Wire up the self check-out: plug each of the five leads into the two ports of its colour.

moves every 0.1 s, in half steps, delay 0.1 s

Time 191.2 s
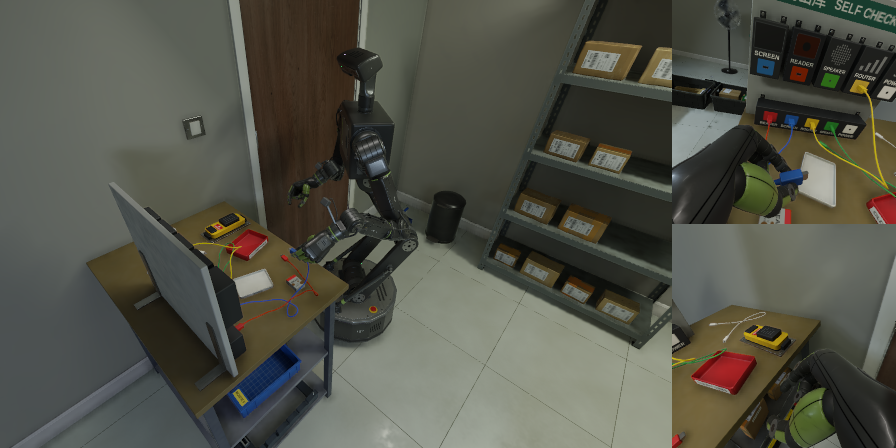C537 R461696546471571436409500541019t515523624i515571625m506543574r490541566l479539559e504701635 L471684454433567532543499590002t516465624i516443626m507455562r490456556l478458551e565692503

hold
hold
hold
hold
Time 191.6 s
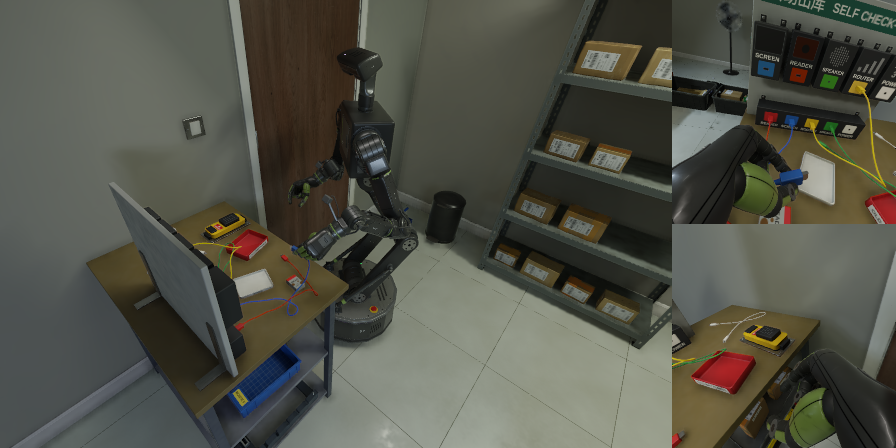C537 R461696549471571435409500541019t515523624i515571625m506543574r490541566l479539559e504701635 L471683457433567531543500590002t516465624i516443626m507455562r490456556l478458551e565692503

hold
hold
hold
Lt503488497
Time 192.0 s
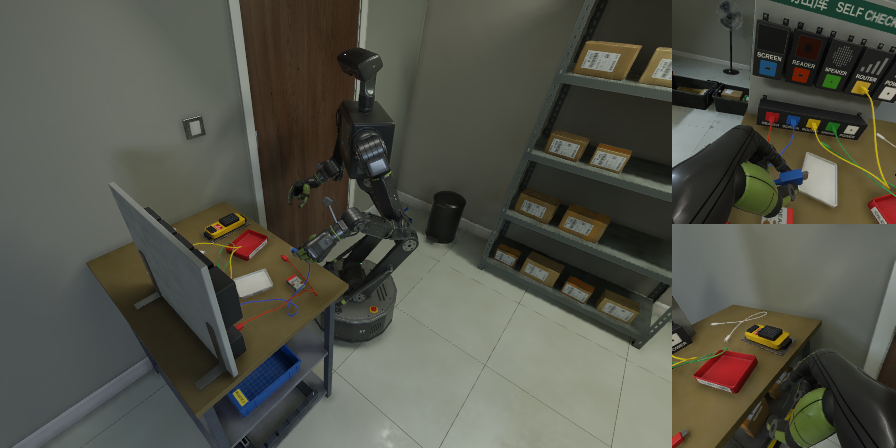C537 R461696547471571436409500541019t515523624i515571625m506543574r490541566l479539559e504701635 L471683455433567532543500590002t516465624i516443626m507455562r490456556l478458551e565692503

hold
L498498499501498498500
L495496493505494497500
L493492487512490494500
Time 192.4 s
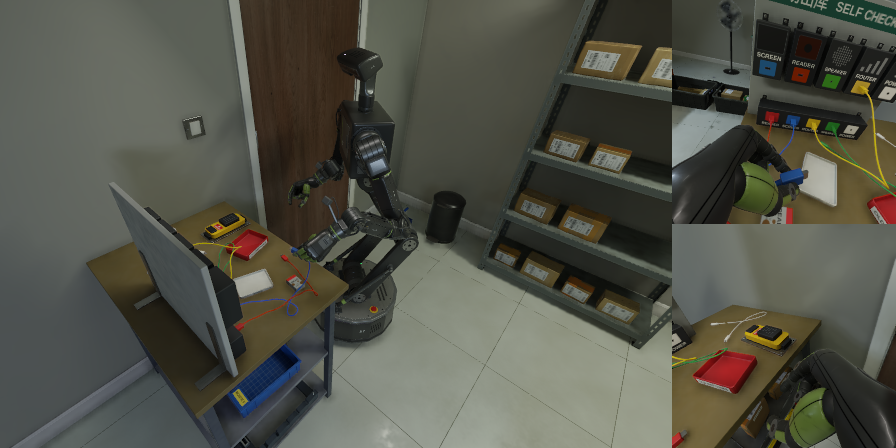C537 R461696548471571436409500541019t515523624i515571625m506543574r490541566l479539559e504701635 L471683455433567532542499591002t517466625i516443626m507455562r490456556l478458551e565692502

L489490478520484491500
L487488471526478487500
L484488469529476487500
L484488469530476488500
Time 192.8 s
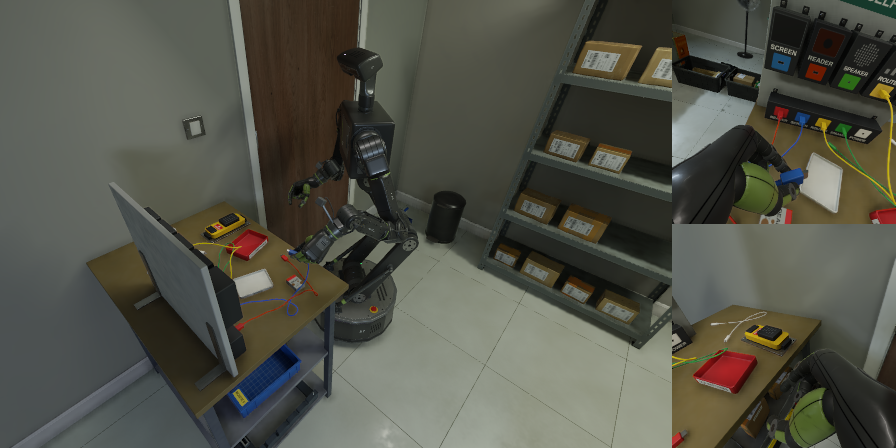C537 R461696548471571436409500541019t515523624i515571625m506543574r490541566l479539559e504701635 L470682451433567533534487593002t517466625i516443626m507455562r490456556l478458551e560691495

L486488470530476491500
L488488470531476494500
L488488470531476494500
L486488470531478494500
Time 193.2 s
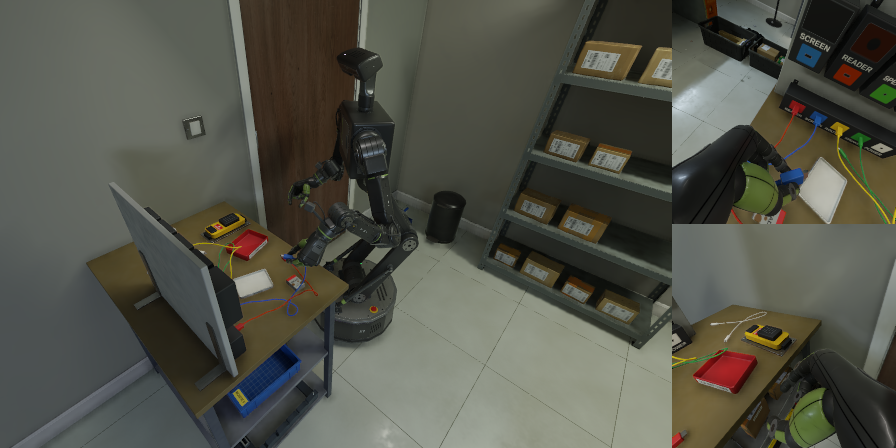C537 R461696548471571436409500541019t515523624i515571625m506543574r490541566l479539559e504701635 L466680444431563536513462592002t517466625i516443626m507455562r490456556l478458551e551688485

L486490470531478497500
L488490470531476500500
L488490470531476500500
L487488471530476501500e476480473
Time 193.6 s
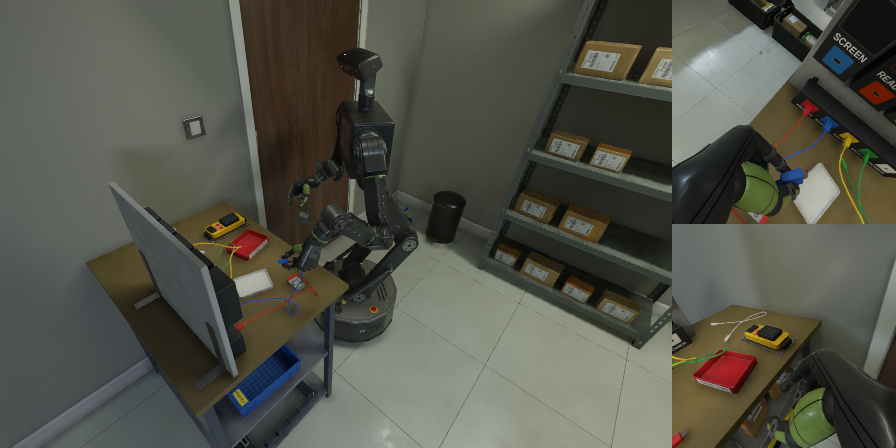C537 R461696548471571436409500541019t515523624i515571625m506543574r490541566l479539559e504701635 L464678437427557538499444583002t517466625i516443626m507455562r490456556l478458551e543685478

L487490471529476503500e493474471
L490490471530476504500t500488496e492478475
L490490471531476507500e491480477
L488490470531476510500e496480479
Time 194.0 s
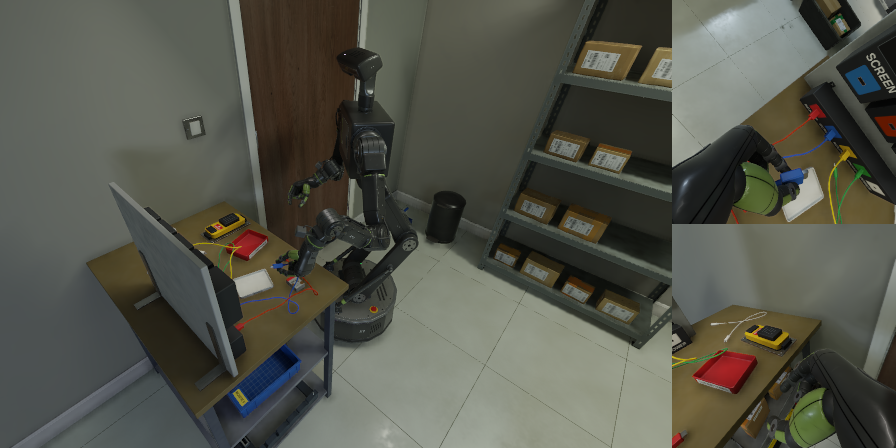C537 R461696548471571436409500541019t515523624i515571625m506543574r490541566l479539559e504700635 L460676430419546536485424564002t517466625i516443626m507455562r490456556l478458551e539680472

L489490473528478510500e490484484
L489490473528478510500e479492491
L489490473528476513500
L489490473528476513500
